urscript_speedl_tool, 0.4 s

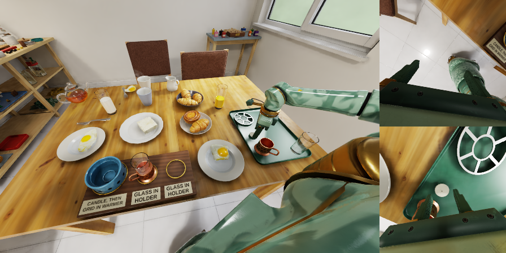R 328 470 407, -1 100 0, 49 0 87, 51. L -475 328 -90, 0 100 0, 83 0 55, 110. Base. Head -34 47. Camera 517, 0 73 68, 100 0 0

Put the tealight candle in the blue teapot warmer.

speedl(in_tool([0.004, 0.000, 0.059, -0.02, 0.01, 0.00]), a=5) # right
rq_move(138) # right
speedl(in_tool([0.000, 0.000, 0.000, 0.00, 0.00, 0.00]), a=5) # left
rq_move(0) # left
set_base([0.000, 0.000, 0.000])
set_head([0.00, 0.00])
